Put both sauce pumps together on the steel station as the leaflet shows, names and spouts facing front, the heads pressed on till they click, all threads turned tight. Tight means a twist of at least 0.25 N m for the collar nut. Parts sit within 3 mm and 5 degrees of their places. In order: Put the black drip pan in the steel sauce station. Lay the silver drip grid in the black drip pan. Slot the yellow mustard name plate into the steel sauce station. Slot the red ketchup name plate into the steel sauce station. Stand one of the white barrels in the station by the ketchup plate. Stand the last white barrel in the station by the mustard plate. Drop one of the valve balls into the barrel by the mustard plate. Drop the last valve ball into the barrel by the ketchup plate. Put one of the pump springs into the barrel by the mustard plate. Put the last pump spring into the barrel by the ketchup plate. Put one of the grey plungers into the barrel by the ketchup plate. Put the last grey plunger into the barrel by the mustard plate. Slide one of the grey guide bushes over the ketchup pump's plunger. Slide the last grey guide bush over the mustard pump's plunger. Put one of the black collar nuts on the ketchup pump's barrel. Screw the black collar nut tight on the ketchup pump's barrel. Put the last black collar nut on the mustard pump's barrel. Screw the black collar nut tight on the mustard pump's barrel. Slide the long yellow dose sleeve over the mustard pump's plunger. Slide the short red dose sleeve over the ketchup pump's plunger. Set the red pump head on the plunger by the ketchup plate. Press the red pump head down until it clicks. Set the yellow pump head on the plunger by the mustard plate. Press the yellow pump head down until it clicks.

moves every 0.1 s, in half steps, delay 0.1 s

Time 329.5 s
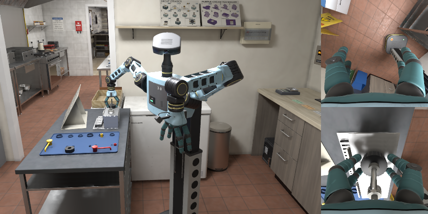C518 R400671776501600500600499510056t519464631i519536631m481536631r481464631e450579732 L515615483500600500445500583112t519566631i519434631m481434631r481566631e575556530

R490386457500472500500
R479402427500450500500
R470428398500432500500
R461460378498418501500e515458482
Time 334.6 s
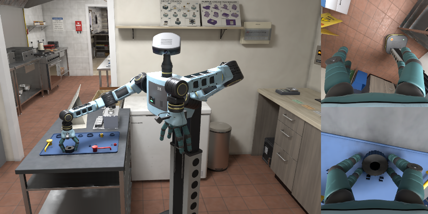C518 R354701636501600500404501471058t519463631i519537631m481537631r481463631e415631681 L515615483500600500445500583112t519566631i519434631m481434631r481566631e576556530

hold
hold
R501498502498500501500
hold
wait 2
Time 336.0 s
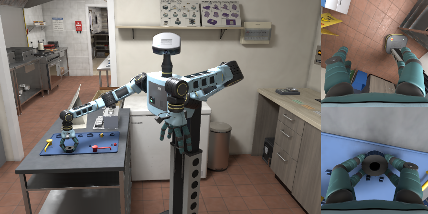C518 R354701636500600500404500471037t519474630i519528631m481528631r481473631e415631681 L515615483500600500445500583112t519566631i519434631m481434631r481566631e576556530

hold
hold
R506468513e497484522
R514438529
R528422560
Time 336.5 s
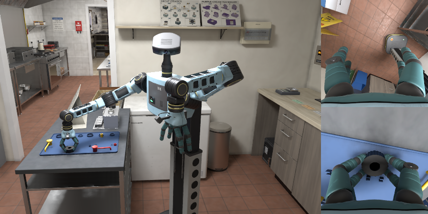C518 R354700636500600500404500471035t520476629i519527631m481527631r481474631e415631682 L515615483500600500444500583112t519566631i519434631m481434631r481566631e576556530

R541426590
R551434614
R556440623
R557442625
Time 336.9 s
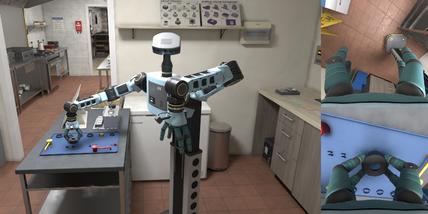C518 R359688648499600499404499471036t520475629i519527631m481527631r481474631e418624699 L515615483500600500445500583112t519566631i519434631m481434631r481566631e576556530

R559444624
R559444624
R559444626
R559442626
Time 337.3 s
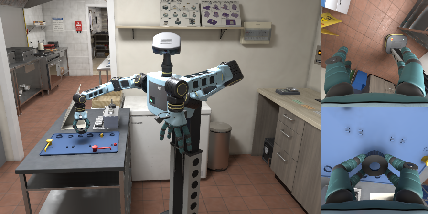C518 R368679668499600499404499471036t520475629i519527631m481527631r481474631e426609718 L515615483500600500445500583112t519566631i519434631m481434631r481566631e575556530

R557442627e565342540
R557442625
R557442627
R557442627499502498500t499527489i501456476r501543476
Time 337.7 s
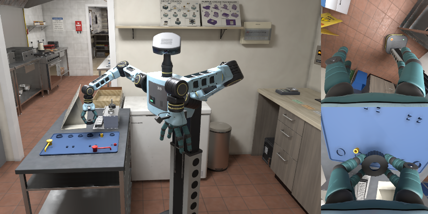C518 R377670688499600500405499470036t520475629i519527631m481527631r481474631e436583726 L515615483500600500444500583112t519566631i519434631m481434631r481566631e575556530

R558442628
R557442627
R557444627
R557444627
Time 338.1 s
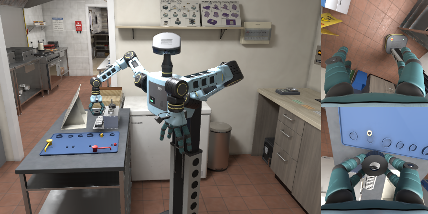C518 R386661708499600499404499471036t520475629i519527631m481527631r481474631e450568728 L515615483500600500444500583112t519566631i519434631m481434631r481566631e575556530

R560444628
R560446628
R559452624
R553470613
